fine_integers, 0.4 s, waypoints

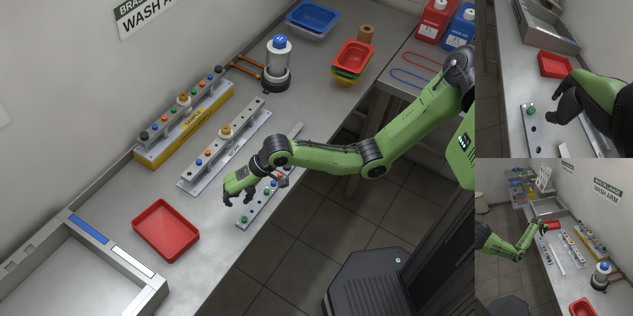R 621 -137 75, 0 -1 -100, 100 6 0, 17, tips 15 24 124, 15 69 125, 6 43 74, -10 40 66. Base. Camera 736 567 1183, -10 -61 -79, -99 14 1
62075,-13664,7495,21478,22861,-72,1721,1452,2415,12398,1541,6941,12542,607,4332,7385,-995,4032,6605,0,0,0

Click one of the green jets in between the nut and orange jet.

60546,-10858,4350,20692,23676,-19,1697,1467,2374,12402,1501,6923,12532,584,4353,7296,-997,4028,6548,-52,0,-8
